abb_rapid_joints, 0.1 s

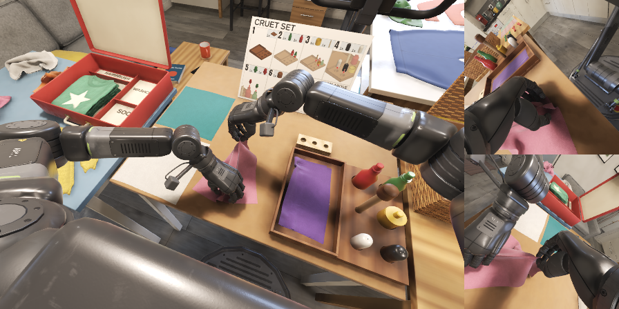R joints 81 10 -89 85 87 -52 -14, 434 134 135, 0 0 -100, 8 100 0, 0, tips 15 44 122, 20 57 125, 4 54 125, -12 50 121, -28 53 109. L joints 49 58 -78 119 83 -51 -45, 293 138 17, 0 1 -100, 11 99 1, 35, tips 15 -22 124, 21 -72 125, 4 -72 125, -13 -73 122, -27 -75 109. Torso joints 290. Base. Head 20 54. Camera 81 27 608, 51 20 -84, 34 -94 -1
T_ROB_R: MoveAbsJ [81.0,9.9,-88.9,84.5,87.2,-51.8,-13.7], vmax, fine, tool0;
T_ROB_R: g_MoveTo 0.0;
T_ROB_R: Set_thumb [15.3,44.1,121.7];
T_ROB_R: Set_index [20.3,56.6,124.9];
T_ROB_R: Set_middle [3.8,53.7,124.7];
T_ROB_R: Set_ring [-12.1,50.5,121.1];
T_ROB_R: Set_little [-28.0,53.0,109.3];
T_ROB_L: MoveAbsJ [49.2,57.7,-78.1,119.1,83.2,-50.9,-45.1], vmax, fine, tool0;
T_ROB_L: g_MoveTo 35.1;
T_ROB_L: Set_thumb [14.9,-21.8,124.1];
T_ROB_L: Set_index [21.1,-71.8,125.2];
T_ROB_L: Set_middle [4.1,-72.0,125.1];
T_ROB_L: Set_ring [-12.8,-72.8,122.1];
T_ROB_L: Set_little [-27.1,-74.5,109.5];
Set_torso [289.8];
Set_base [0.0,0.0,0.0];
Set_head [20.1,54.3];

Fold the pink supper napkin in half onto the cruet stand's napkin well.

T_ROB_R: Set_thumb [16.7,56.0,116.6];
T_ROB_R: Set_index [19.9,46.5,121.0];
T_ROB_R: Set_middle [4.2,49.1,122.5];
T_ROB_R: Set_little [-28.0,52.9,109.3];
T_ROB_L: MoveAbsJ [49.2,57.6,-78.1,119.1,83.2,-50.9,-45.0], vmax, fine, tool0;
T_ROB_L: g_MoveTo 35.4;
T_ROB_L: Set_thumb [15.0,-23.2,124.1];
T_ROB_L: Set_index [21.0,-72.0,125.2];
T_ROB_L: Set_middle [4.1,-72.2,125.2];
T_ROB_L: Set_ring [-12.8,-70.3,122.0];
T_ROB_L: Set_little [-27.1,-72.6,109.5];
Set_base [0.0,0.1,0.0];
Set_head [20.0,54.3];
